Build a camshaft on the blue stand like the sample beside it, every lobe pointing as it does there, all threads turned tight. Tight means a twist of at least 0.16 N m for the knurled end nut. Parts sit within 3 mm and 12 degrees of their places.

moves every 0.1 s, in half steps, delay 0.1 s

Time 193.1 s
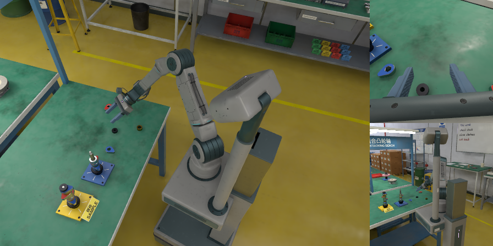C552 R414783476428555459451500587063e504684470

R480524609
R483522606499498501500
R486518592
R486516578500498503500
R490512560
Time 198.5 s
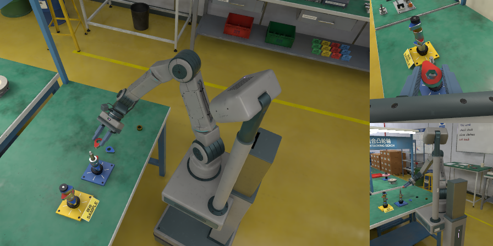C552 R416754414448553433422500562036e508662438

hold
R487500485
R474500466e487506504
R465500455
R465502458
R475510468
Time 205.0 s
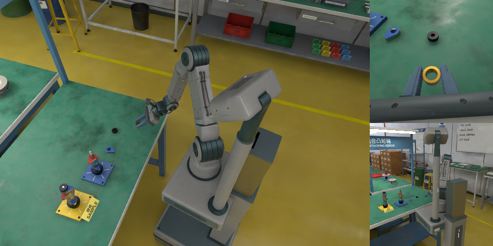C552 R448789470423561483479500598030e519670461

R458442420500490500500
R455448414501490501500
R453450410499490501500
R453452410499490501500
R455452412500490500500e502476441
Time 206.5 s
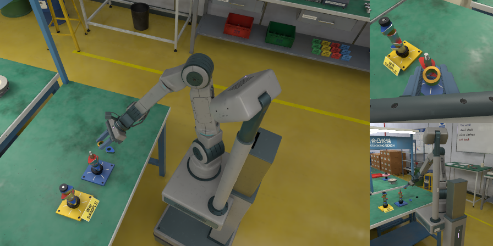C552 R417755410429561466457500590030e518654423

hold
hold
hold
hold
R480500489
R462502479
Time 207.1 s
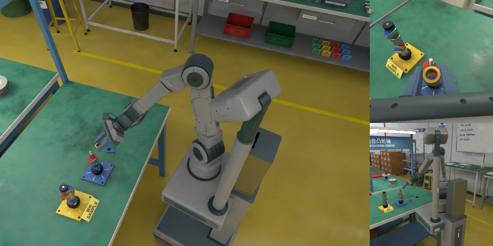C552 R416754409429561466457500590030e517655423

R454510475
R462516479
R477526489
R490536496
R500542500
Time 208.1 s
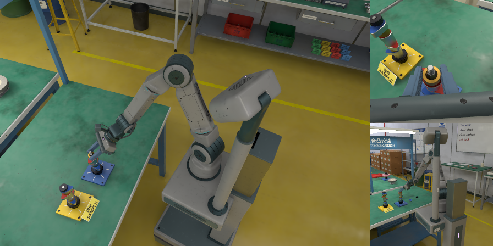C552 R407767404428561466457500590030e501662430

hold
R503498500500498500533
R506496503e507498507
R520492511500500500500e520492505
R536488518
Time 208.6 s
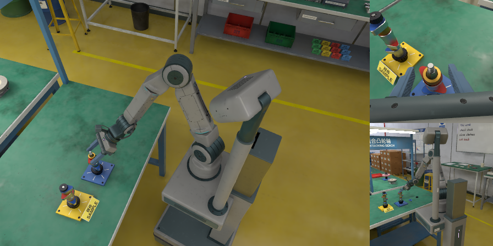C552 R408767404428561465456500590063e503661431

R553482526
R563482533500502500500
R554494542501508499500
R539512546501516496500
R516534549501524493500
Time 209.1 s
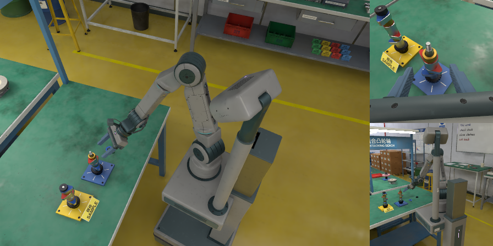C552 R421764413427561469460500592063e513656427

R501552554503528491500
R489564554503532491500
R485568555503534491500
R488568553503536491500
R491564552503534491500e435528492
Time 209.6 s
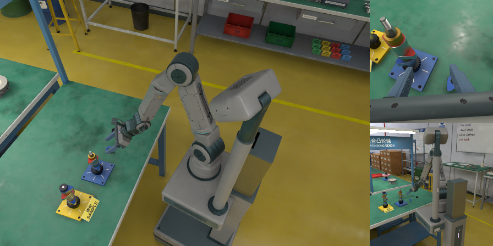C552 R420778426426566489486501599063e501662431

R492554545501528493500e440526484
R492544537501524493500e447522477
R493532527501518496500e459516474
R495524520500514497500e467514474
R497512511
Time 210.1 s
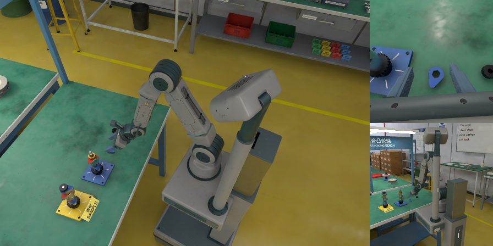C552 R418790436429570505508500600063e488667426

hold
R501500501
hold
R500502500
R494516500
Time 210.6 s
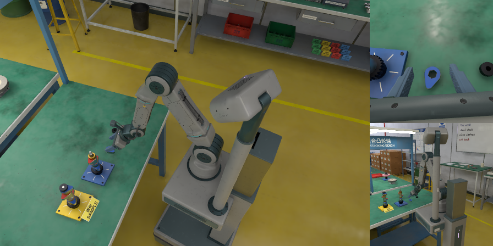C552 R418791437429571506510501600063e487668426

R490534502
R487544502e452534501
R487544502e453534496
R489534500
R492526500
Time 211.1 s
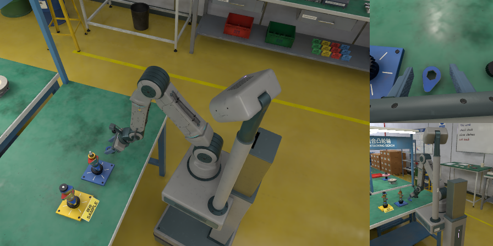C552 R415799437429571506510501600063e479674426

R496514501
R500508500501498499460e489506489
R500504500501498499460e490502482
R501502499500500500460e493502482
R500500500500500500464
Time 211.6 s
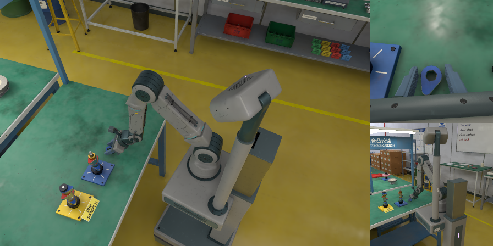C552 R414803437430571506509500600036e474677424

hold
hold
hold
hold
R500482500500498500500e513486490
R500458500500496500500e529470481
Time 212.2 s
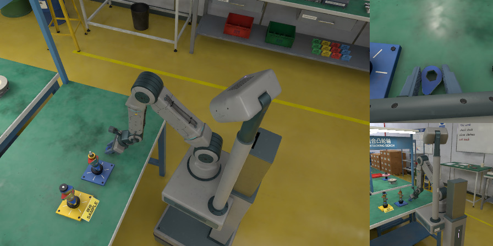C552 R414802437430571506508500600036e475676423

R500432494500490500500
R501414487500486500500
R501404479499480501500
R501400467499474501500
R501404456499468501500
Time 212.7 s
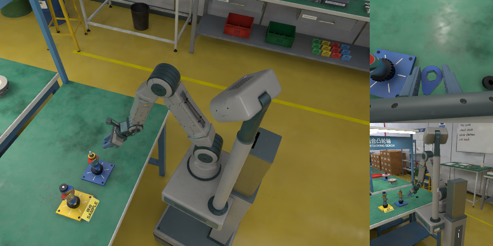C552 R414781433429571495494500600036e495663422

R501412450500464500500
R502422446500462500500
R501432445499462501500
R503444445499464501500
R505454446500466500500
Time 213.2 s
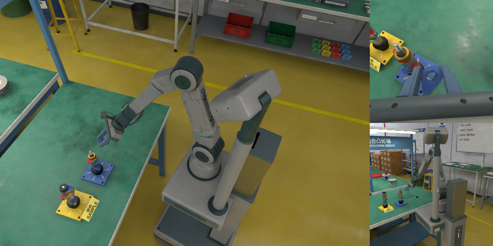C552 R415763421433570476466500594036e509656421

R506462453500472500500
R505468460500476500500
R502476472499482499500
R501482479499486499500
hold
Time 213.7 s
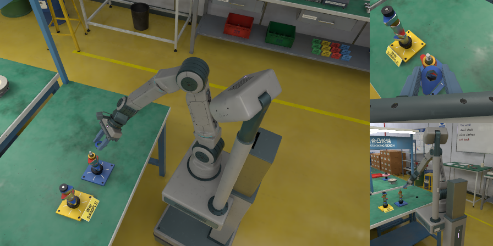C552 R416754410441571462446500584036e514655418

R501496496
hold
hold
R481500488500498500500
R464500476
R456502471
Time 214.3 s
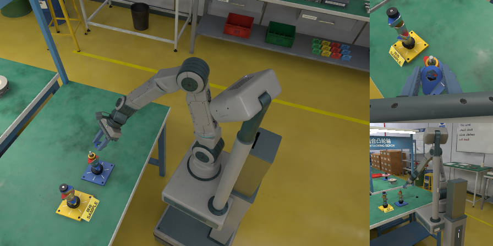C552 R414754408442571460444500583036e512655418

R463506475
R476514485500500503500
R487524493
R496528499
R500530500
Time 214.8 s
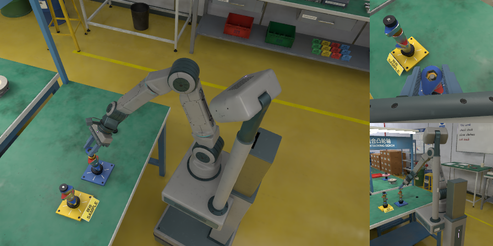C552 R407758403441570460444500583036e505658420

R503526500
R503522500
R501512501
hold
hold
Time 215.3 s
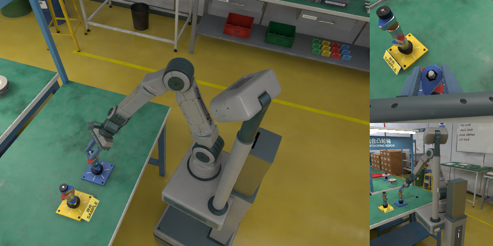C552 R407763404441570460444500583036e502659422

hold
R501498499500500500522
R504496501
R514484508
R526472519
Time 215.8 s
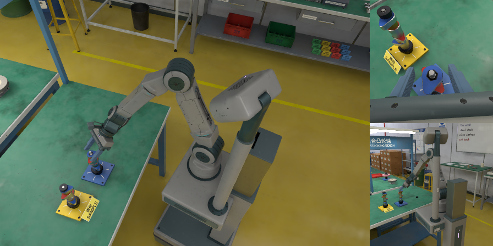C552 R408762404441570460444500583058e504658422

R539456529
R547450535500498497500
R546458542503496494500
R537478548506494491500
R523508556510490487500
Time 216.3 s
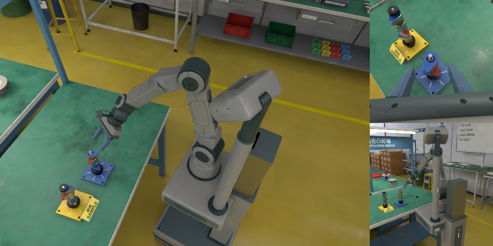C552 R419752413444573460442500582058e516654417

R512532562514484483500
R502550566518480479500
R500560569519480477500
R498564571521480476500
R498564574522480477500
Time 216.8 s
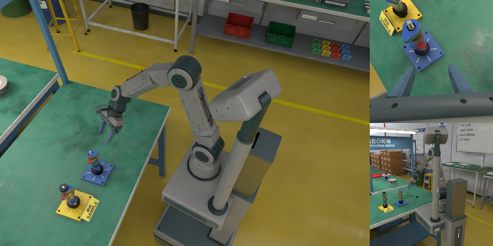C552 R420764431465587466430500571058e504659425

R498562574524480478500
R500562572524480481500
R498562574524478481500
R498560574525478483500
R497558572525480483500
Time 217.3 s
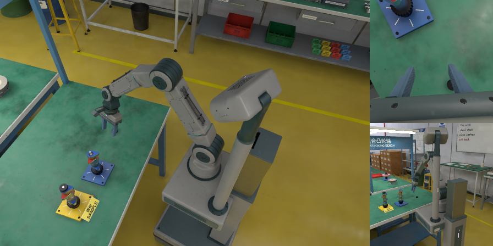C552 R419780450487597480418500557058e488669431

R498554568525482485500
R498548559522484488500
R498538548518488490500
R499528538514490491500
R499520527511492494500
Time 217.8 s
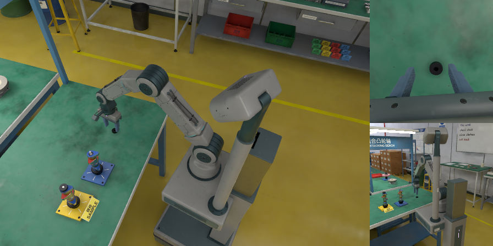C552 R419791464499600497411500546058e477677432

R500512514
hold
hold
hold
R501516504
R503534508
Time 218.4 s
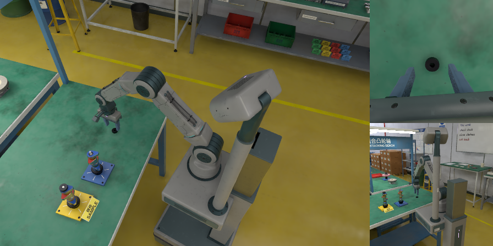C552 R419794466500600500410500544058e475679432

R503546508
R502542507
R501534504
R501524504
R501514501
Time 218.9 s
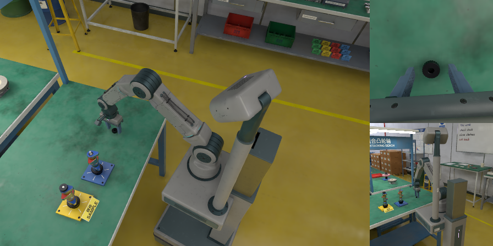C552 R419804468500600500410500544058e472684435

R501508499500500500460
R499504499500500500460
R500504500500500500460
R500502500500500500469
hold
hold
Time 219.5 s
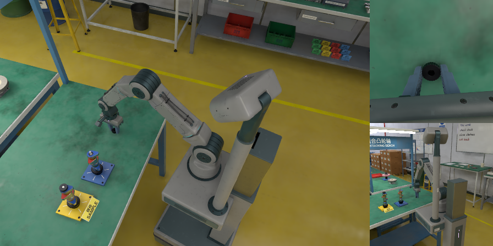C552 R419805468500600500410500544031e471684435

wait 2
R500480500
R500456497
R497428489501496501500
R493414476500492500500
R487410456500486500500
R482416438500482500500
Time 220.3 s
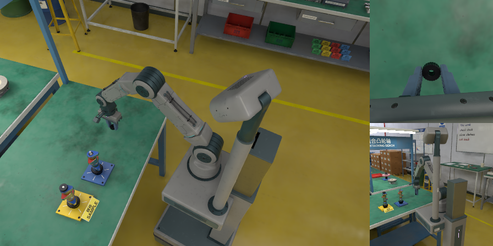C552 R419792466500600500409500542031e476678431

R479424424500478500500
R478430417500474500500
R476432415500474500500
R476434415500474500500
R479436413499476499500
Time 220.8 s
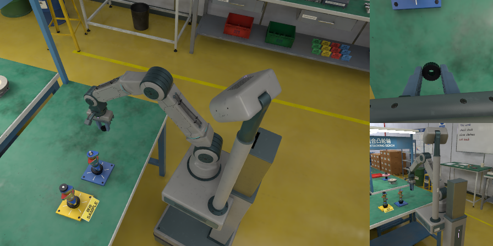C552 R413771444499600500402499521031e485668419

R482442410499476499500
R483448408500476500500
R487458410500478500500
R493470418500482500500
R498480431500486500500
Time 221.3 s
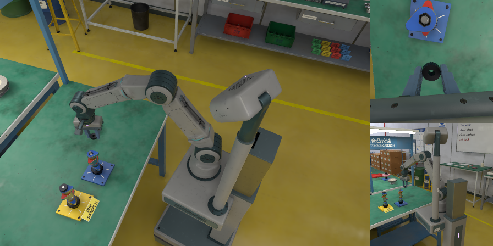C552 R409758421500600500400500500031e489665411

R499490446499490499500
R499494460499494499500
R501498479499496501500
hold
hold
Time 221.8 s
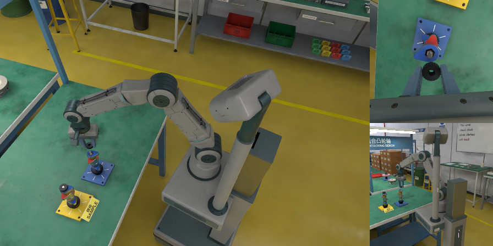C552 R409756410500600500400500493031e490664408

hold
hold
R500500500
R500500492
R501502476
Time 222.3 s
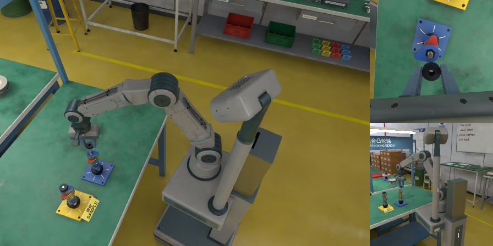C552 R409756411499600500400499493031e490664408

R504504470
R504506476
R501508487
R500512494
R501516499
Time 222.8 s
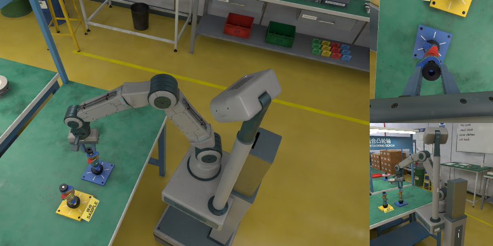C552 R409758405499600500400499493031e489664406

R500516500
R500512500
R500506500
hold
hold
R500504500500536500500
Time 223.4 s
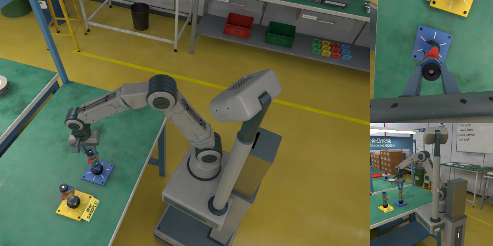C552 R409760405500600500400500493031e488665406

R500504500501574499500
R500504500501596499500
R500504500501602499500
R500504500501604499500
R500504500501604499500e498504487
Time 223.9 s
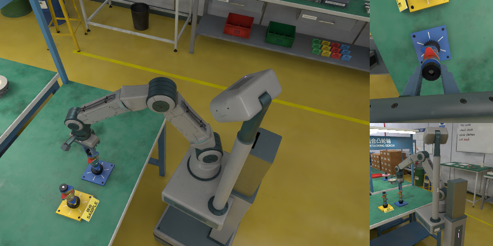C552 R409760405500600500419500558031e488665402

R499504501501600499500
R499502501500590500500
R499502501500558500500
hold
hold
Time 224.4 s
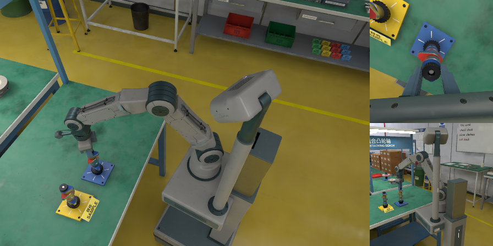C552 R409760405500600500474500597031e488665399

hold
R499502501500500500512
hold
hold
hold
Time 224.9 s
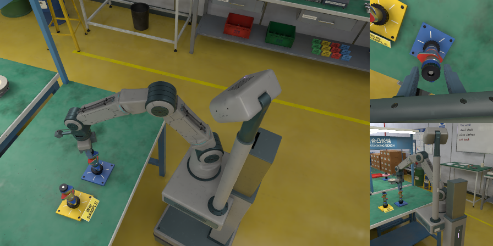C552 R409760405500600500475500597043e488665399

R501500499500480500500
R500500500500442500500
R500500500500412500500
R500500500499396501500
R500500500499392501500
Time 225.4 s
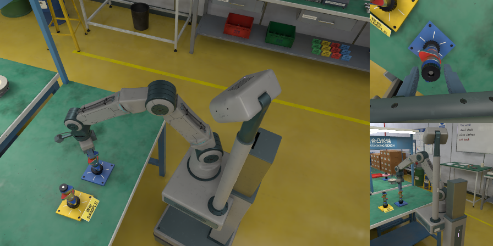C552 R409760405500600500436500577043e488665402

R501498501500390500500
R500498500500392500500
R500500500497392500500
R500500500497390500500
R500500500499390501500
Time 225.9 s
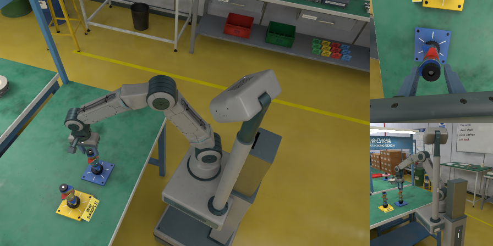C552 R409760405500600500400500491043e488665408

R500500500500390500500
R500500500500392500500
R500500500499392501500
R501500501499390501500
R503500500500390500500
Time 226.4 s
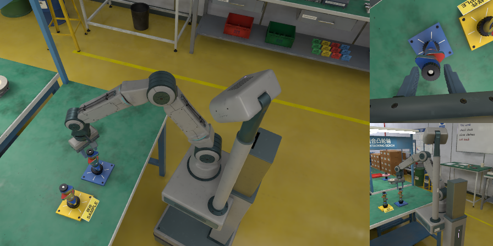C552 R409760405500600500443500418043e488665412

R500500500500390500500
R500500500499390499500
R500498500497392500500
R500498500499392501500
R500500500499390501500
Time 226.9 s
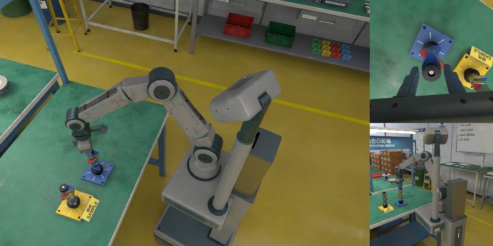C552 R409760405500600500545500411043e488666419

R500500500499390501500
R499500501499390501500
R501500501499392501500
R501500499499392501500
R500500500499394501500
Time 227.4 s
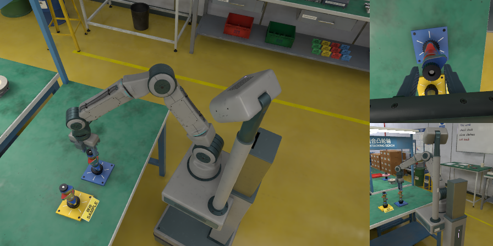C552 R409760405500600500599500487043e487668426

R500500500499396501500
R500498500500420503500
R500500500500460500500
R500500500500490500500
hold
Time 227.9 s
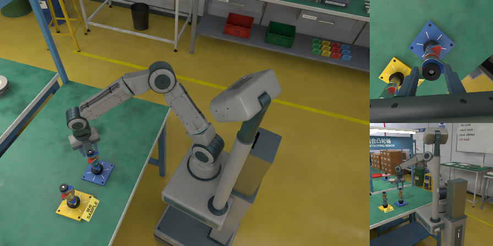C552 R409760405500600500587500549043e486670430

R501498501500500500460
R503498500500500500460
R500500500500500500470
hold
R500500500500522500500
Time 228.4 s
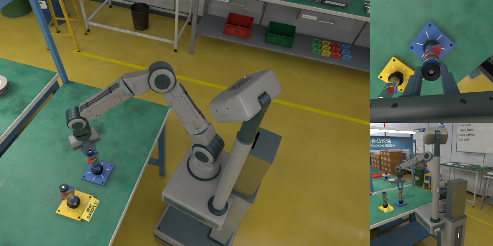C552 R409760405500600500587500549030e487670430

R500500500501560499500
R500500500501592499500
R500500500501606499500
R500500500501610499500
R500500500501612499500
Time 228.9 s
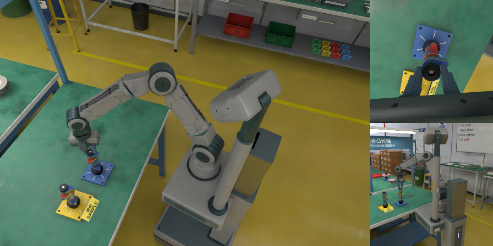C552 R409760405499600499599501486030e488667424

R500500500501612496500
R500502500501612496500
R500502500500612497500e498498482
R500502500501612499500
R500502500501612499500
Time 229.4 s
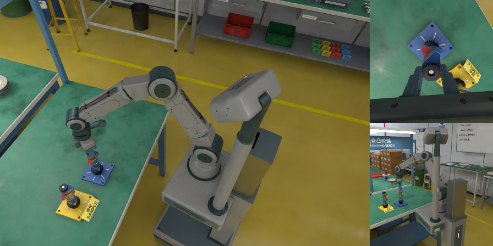C552 R409760405499600500542500409030e488666418

R500502500501612499500
R500502500501612499500
R500502500501610499500
R500502500501610499500
R500502500501612499500
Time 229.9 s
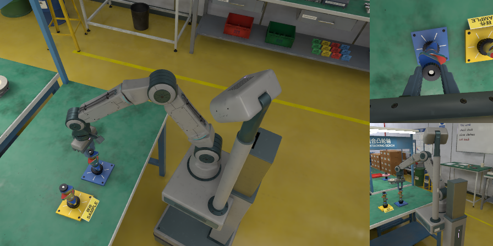C552 R409760405499600500448500415030e488665411

R500502500501612499500
R500502500501612499500
R500500500500612497500
R500500500500612497500
R499500501501612499500
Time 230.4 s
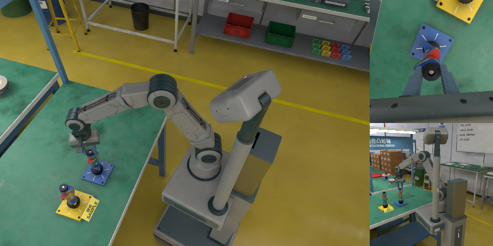C552 R409760405499600499400499497030e489665406

R499500501503612497500
R499500501501612499500
R500500500501612499500
R500500500501610499500
R500500500501606499500
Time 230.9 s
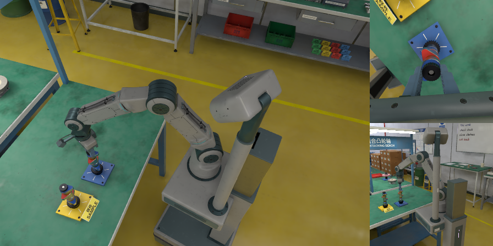C552 R409760405500600500443500582030e488665399

R500500500500580500500e497500492
R499500501500540500500
hold
hold
R499502501500500500513
